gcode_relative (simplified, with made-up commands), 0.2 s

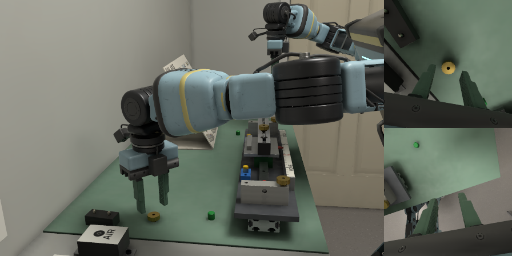R 370 -380 1067, 0 0 -100, -13 -99 0, 36. L 640 289 902, 0 0 -100, -71 -71 1, 43. Base. Camera 428 964 1268, 17 -94 -28, -98 -17 -3

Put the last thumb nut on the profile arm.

T2 G91 G1 X0.1 Y-0.2 Z-15.5
